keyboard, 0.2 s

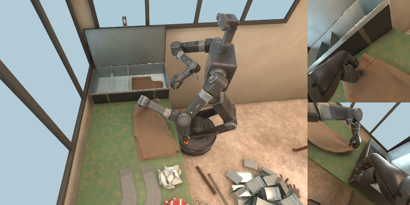R 178 955 953, -17 98 -3, -96 -18 -21, 10, tips 15 34 125, 21 59 126, 4 60 125, -12 60 122, -28 62 109. L -67 1064 838, 1 100 -1, 12 -1 -99, 4, tips 16 -37 124, 22 -56 126, 4 -55 127, -13 -49 122, -27 -49 109. Base. Camera 1933, 0 77 64, 100 0 0

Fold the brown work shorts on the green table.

L> d1 r1 x4
